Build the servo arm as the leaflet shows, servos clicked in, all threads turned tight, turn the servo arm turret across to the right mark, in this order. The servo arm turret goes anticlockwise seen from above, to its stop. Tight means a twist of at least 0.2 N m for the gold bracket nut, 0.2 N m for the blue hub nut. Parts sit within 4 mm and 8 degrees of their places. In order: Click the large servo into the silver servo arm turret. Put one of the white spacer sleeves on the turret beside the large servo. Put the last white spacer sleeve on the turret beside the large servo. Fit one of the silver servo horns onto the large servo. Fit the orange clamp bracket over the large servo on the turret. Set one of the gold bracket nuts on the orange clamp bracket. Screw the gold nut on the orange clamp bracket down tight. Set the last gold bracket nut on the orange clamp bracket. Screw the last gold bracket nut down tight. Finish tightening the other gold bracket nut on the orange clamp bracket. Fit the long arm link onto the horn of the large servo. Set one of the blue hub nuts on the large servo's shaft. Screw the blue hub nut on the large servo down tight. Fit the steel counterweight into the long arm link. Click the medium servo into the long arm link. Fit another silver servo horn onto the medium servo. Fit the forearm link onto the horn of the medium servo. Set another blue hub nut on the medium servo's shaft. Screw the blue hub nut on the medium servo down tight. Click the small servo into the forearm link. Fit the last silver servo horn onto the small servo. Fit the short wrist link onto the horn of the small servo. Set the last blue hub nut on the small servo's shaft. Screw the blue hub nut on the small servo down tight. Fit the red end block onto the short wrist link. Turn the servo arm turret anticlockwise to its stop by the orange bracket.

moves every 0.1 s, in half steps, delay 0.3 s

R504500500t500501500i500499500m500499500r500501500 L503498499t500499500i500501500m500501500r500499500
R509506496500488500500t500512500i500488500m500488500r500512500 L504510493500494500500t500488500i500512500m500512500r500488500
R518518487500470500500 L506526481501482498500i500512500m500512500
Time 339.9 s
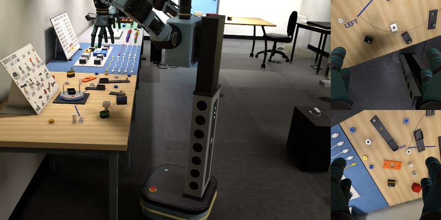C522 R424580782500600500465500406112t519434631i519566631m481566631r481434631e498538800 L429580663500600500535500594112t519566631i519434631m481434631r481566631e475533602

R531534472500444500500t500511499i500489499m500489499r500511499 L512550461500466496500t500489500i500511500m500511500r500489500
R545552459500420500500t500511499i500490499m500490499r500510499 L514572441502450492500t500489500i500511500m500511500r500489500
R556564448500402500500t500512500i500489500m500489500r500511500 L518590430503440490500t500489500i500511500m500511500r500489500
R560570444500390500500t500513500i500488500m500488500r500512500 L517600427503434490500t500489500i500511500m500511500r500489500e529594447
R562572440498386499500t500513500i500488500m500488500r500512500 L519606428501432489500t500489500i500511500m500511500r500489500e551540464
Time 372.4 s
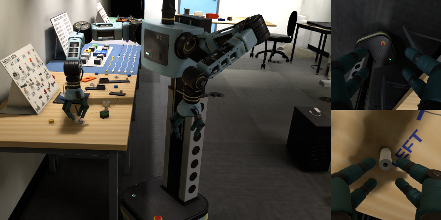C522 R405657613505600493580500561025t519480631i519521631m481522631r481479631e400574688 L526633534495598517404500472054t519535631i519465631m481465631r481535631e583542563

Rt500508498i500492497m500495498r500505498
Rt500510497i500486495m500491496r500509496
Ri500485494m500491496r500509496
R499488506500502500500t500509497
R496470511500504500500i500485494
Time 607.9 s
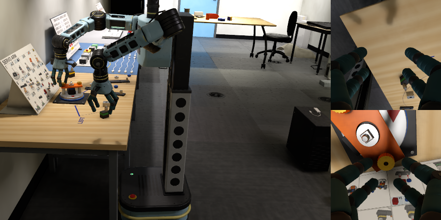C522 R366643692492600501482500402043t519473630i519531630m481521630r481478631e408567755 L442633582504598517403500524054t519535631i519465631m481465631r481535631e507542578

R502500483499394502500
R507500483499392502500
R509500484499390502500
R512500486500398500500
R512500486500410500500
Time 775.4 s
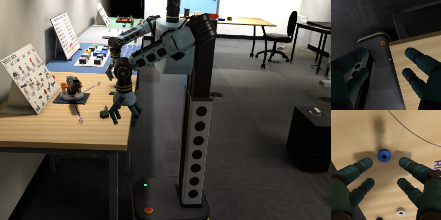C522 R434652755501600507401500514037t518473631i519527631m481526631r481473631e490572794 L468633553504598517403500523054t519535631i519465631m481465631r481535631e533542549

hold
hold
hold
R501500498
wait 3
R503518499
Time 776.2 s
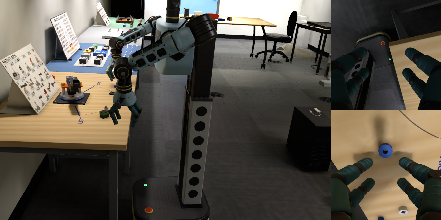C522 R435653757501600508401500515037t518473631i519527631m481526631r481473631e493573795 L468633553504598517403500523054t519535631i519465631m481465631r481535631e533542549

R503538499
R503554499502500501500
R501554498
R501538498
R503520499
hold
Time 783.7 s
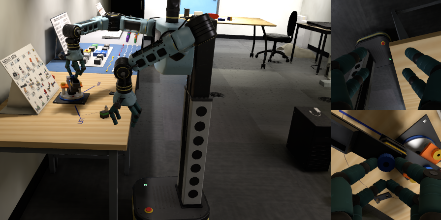C522 R394625671506600505429500570020t518482630i519519631m481507627r481494627e432564733 L468633552504598517403500523054t519535631i519465631m481465631r481535631e533542549

R501500482499650497500e502498501
R495500484499650497500e499500497
R492500486499650497500e499496497
R488500489498650499500e500492500
R484500491500650500500
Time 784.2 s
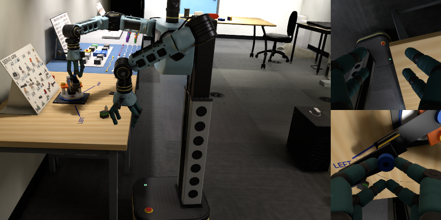C522 R395625667508600497526501596020t518482631i519519631m481507627r481494627e432564733 L468633552504598517403500523054t519535631i519465631m481465631r481535631e533542549

R484500496500648500500
R482500499498648499500
R482500504498650499500
R483500507498650499500
R484500512498650499500
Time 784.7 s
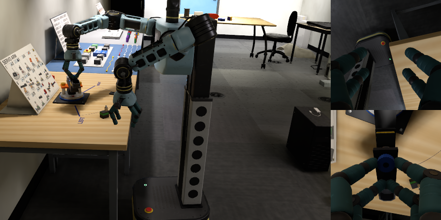C522 R392625664503600492594500535020t518482631i519518631m481507627r481494627e432562733 L468633552504598517403500523054t519535631i519465631m481465631r481535631e533542549

R485500515498650499500
R488500518498650499500e502480492
R491500520498646499500
R496500520500630500500
R499500518500608500500
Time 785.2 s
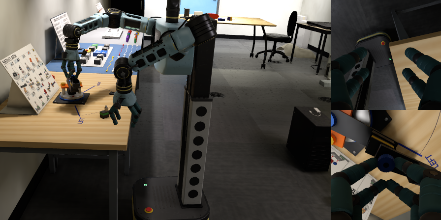C522 R387625666494600493569500428020t518482631i519519631m481507627r481494627e433559733 L468633552504598517403500523054t519535631i519465631m481465631r481535631e533542549

R500500512500570500500
hold
R502500505
R503500504500504500500t500506498i500487495m500500501r500499500
Rt500508498i500485495m500499500r500501500
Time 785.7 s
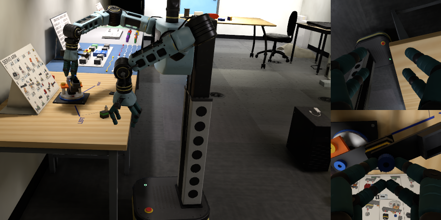C522 R386625669491600499501499400020t518482631i519519631m481507627r481494627e433556732 L468633552504598517403500523054t519535631i519465631m481465631r481535631e533542549

Ri500483494m500497499r500503499
Ri500485495m500498499r500502499
Rt500504499i500492498m500499500r500501500
Rt500500499i500501500m500501500r500499500
Rt500498500i500502500m500502500r500497500
Rt500496500i500504500m500504500r500495500
Rt500495500i500504499m500505500r500495500
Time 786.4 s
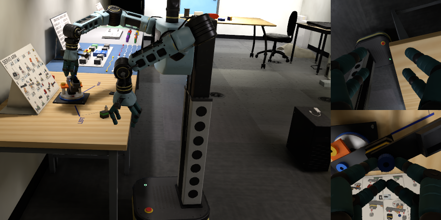C522 R386625669491600500495500400021t518482631i519519631m481507627r481493627e433556732 L468633552504598517403500523054t519535631i519465631m481465631r481535631e533542549

Rt500497500i500503500
Rt500499500i500501500m500509502r500492502
Ri500499500m500509503r500491503
R505498503499500497500i500499500m500509503r500491503
R513496500499500493500
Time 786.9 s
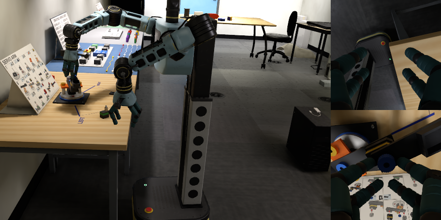C522 R386625669491600500495500400031t518477631i519524631m481512628r481488628e433556732 L468633552504598517403500523054t519535631i519465631m481465631r481535631e533542549

R521496500500500488500r500496501
R525496500499500486500m500502500
R522498501500484488500
R515498501499458493500m500501500
R508500502499424497500
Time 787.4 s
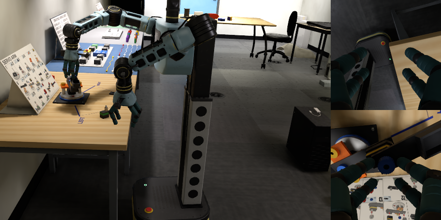C522 R387625669494600500495499400031t518477631i519524631m481522631r481478631e433556732 L468633552504598517403500523054t519535631i519465631m481465631r481535631e533542549

R504500502500394500500
R503500504502372501500
R502500501502360501500
R502498501502356501500
R502500501499356502500
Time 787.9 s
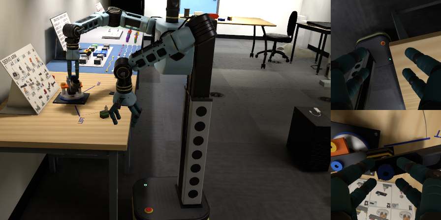C522 R391625669500600499529499404031t518477631i519523631m481523631r481477631e433558733 L468633552504598517403500523054t519535631i519465631m481465631r481535631e533542549

R503498504499356502500
R503500504499356502500
R503498504501354503500
R502500501501354503500e499504497
R502500501502354501500
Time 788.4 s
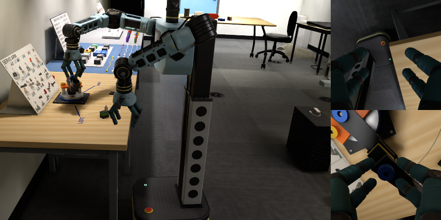C522 R391625669500600499596500473031t518477631i519523631m481523631r481477631e432560733 L468633552504598517403500523054t519535631i519465631m481465631r481535631e533542549

R502498501502356501500
R503498504500356500500
R503498504499356502500
R501500503499354502500
R501500503499354502500
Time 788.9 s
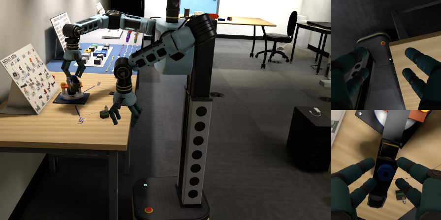C522 R391625668500600500573500568031t518477631i519523631m481523631r481477631e432562733 L468633552504598517403500523054t519535631i519465631m481465631r481535631e533542549

R502500501499356502500
R503498504501356503500
R503498504501356503500
R503498504502354501500
R502500501500354500500
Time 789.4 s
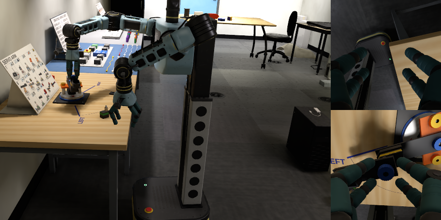C522 R391625669500600499480501598031t518477631i519523631m481523631r481477631e432564734 L468633552504598517403500523054t519535631i519465631m481465631r481535631e533542549

R502500501500354500500
R502500501500356500500e501500498
R501498503500356500500
R503498504499366502500
R503498504499382502500
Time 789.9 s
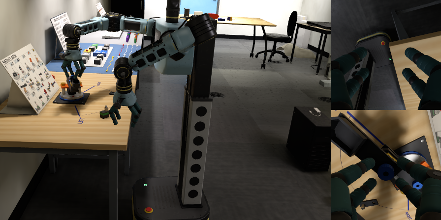C522 R391625669500600499406500533031t518477631i519523631m481523631r481477631e432565734 L468633552504598517403500523054t519535631i519465631m481465631r481535631e533542549

R503500504499414502500
R502500501500448500500
hold
hold
hold
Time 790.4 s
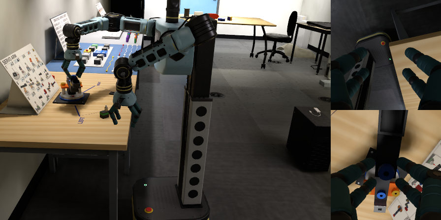C522 R391625669500600499412499452031t518477631i519523631m481523631r481477631e432565734 L468633552504598517403500523054t519535631i519465631m481465631r481535631e533542549

hold
Rt500504500i500495500m500496500r500505500
hold
R500498504t500504500i500495500m500496500r500505500
Rt500504500i500495500m500496500r500505500
Rt500504500i500495500m500496500r500505500
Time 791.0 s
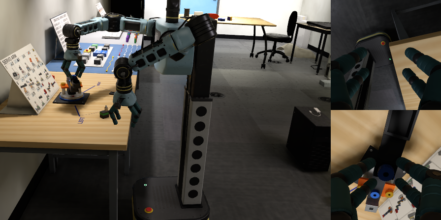C522 R391625668500600499421499439029t518478631i519523631m481523631r481478631e432566734 L468633552504598517403500523054t519535631i519465631m481465631r481535631e533542549

Rt500504500i500495500m500496500r500505500
Rt500504500i500495500m500496500r500505500
Rt500504500i500495500m500496500r500505500
Rt500504500i500495500m500496500r500505500
Rt500504500i500495500m500496500r500505500
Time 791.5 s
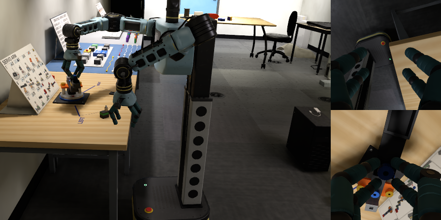C522 R390625669500600499421499439013t518485631i519514631m481516631r481486631e432566734 L468633552504598517403500523054t519535631i519465631m481465631r481535631e533542549

Rt500504500i500495500m500496500r500505500
Rt500504500i500495500m500496500r500505500
Rt500499500m500496500
Rm500496500
Rm500495500
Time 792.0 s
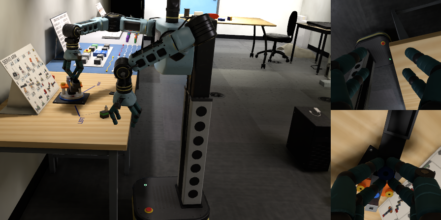C522 R390625669500600499421499439002t518491631i519508631m481510631r481493631e432565734 L468633552504598517403500523054t519535631i519465631m481465631r481535631e533542549

Rt500506497i500490495m500492496r500510495
Rt500517492i500475485m500478487r500525485
Rt500525486i500465473m500467475r500536472
R503498504502506501500t500524485i500464471m500465472r500538469
R503498504502528501500t500521487i500467474m500468476r500535473
R503498504502558501500t500517491i500472480m500473482r500530479
R501498503500596500500t500519489i500469476m500470478r500533475
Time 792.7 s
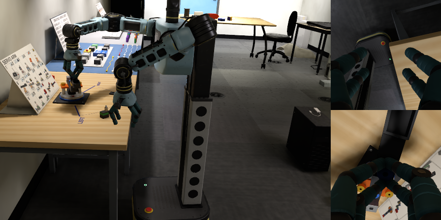C522 R390625669500600499421500439000t518494629i519504630m481506630r481496631e432566734 L468633552504598517403500523054t519535631i519465631m481465631r481535631e533542549

R501498503500624500500t500519488i500467474m500467475r500535472
R503498504500640500500t500521487i500466472m500466473r500537470
R503498504499646502500
R503498504499650502500i500466471e501488498
R503498504499650502500i500465471
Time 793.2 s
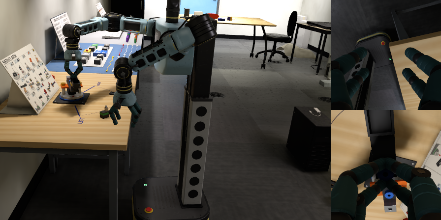C522 R390625669500600500402500480000t519496628i519502630m481505630r481496631e432565733 L468633552504598517403500523054t519535631i519465631m481465631r481535631e533542549

R503498504500650500500
R501498503499650502500t499519488
R501498503499650502500
R501498503499650502500
R503500504497650501500i500464470
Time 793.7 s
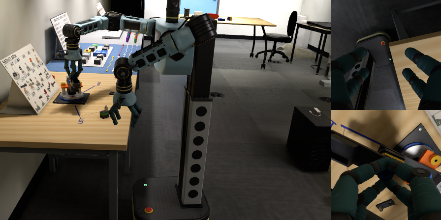C522 R390625669500600501426499567000t519498627i519503630m481505630r481496631e432564733 L468633552504598517403500523054t519535631i519465631m481465631r481535631e533542549

R503500504497650501500
R503500504500650500500i500463469
R501498503500650500500
R501498503500650500500i500462468e500488491
R501498503499650502500
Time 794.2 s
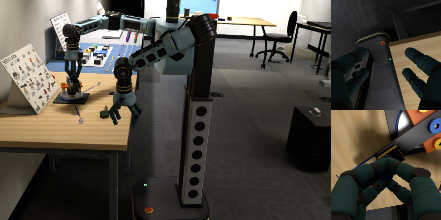C522 R390625669499600500532500595000t519498627i519505632m481505630r481496631e432563733 L468633552504598517403500523054t519535631i519465631m481465631r481535631e533542549

R503498504499650502500
R503498504498652499500
R503500504498650499500
R501498503498650499500
R501498503500650500500
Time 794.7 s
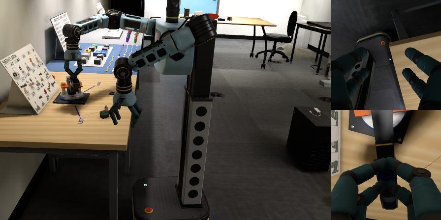C522 R390625669499600500596501529000t519498627i519505632m481504629r481497630e432561733 L468633552504598517403500523054t519535631i519465631m481465631r481535631e533542549

R501498503499650502500e502484492
R503498504499650502500r500536469
R503498504499648502500
R503498504498632499500
R503500504498610499500
